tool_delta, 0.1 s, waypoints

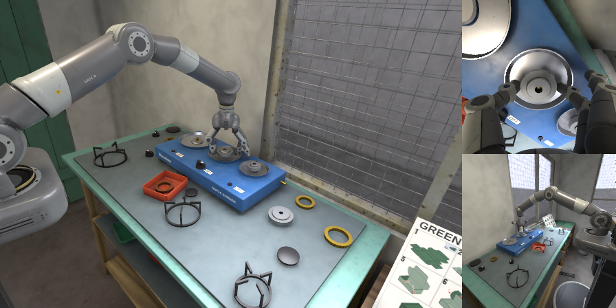R 0 540 1019, 1 100 0, 100 -1 3, 69, tips 0 -47 176, 30 95 176, 0 45 178, -30 96 175. Base. Camera 1515, 2 48 88, 100 -5 0

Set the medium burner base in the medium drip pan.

R500500494500500500509t500495500i500520489m500505500r500520489 B501500500
